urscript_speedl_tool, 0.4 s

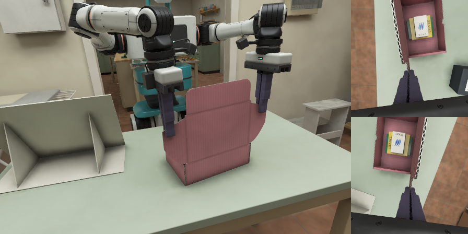R -32 235 486, 3 100 1, 40 0 -92, 2. L 251 236 611, -3 100 -2, -40 0 92, 2. Base. Camera 1230, -3 38 93, 100 7 0

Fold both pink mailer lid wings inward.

speedl(in_tool([0.005, -0.025, 0.001, -0.01, -0.04, 0.57]), a=5) # right
rq_move(255) # right
speedl(in_tool([0.004, 0.025, 0.002, 0.01, -0.06, -0.57]), a=5) # left
rq_move(255) # left
set_base([0.000, 0.000, 0.000])
